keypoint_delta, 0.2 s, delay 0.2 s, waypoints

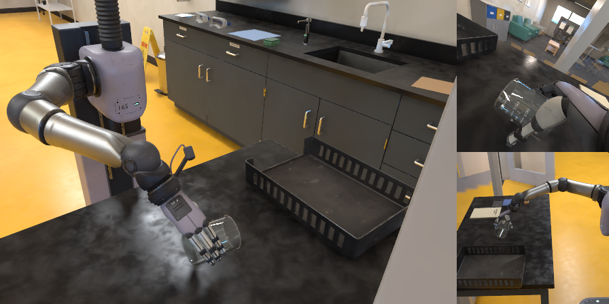R -27 492 513, 35 91 23, 54 1 -84, 81, tips 13 -11 103, 17 88 105, 3 90 105, -10 90 102. Camera 533, 1 50 86, 100 -3 0

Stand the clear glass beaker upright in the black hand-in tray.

R544489526425523450424522449t500500500i500501499m500500500r500499500
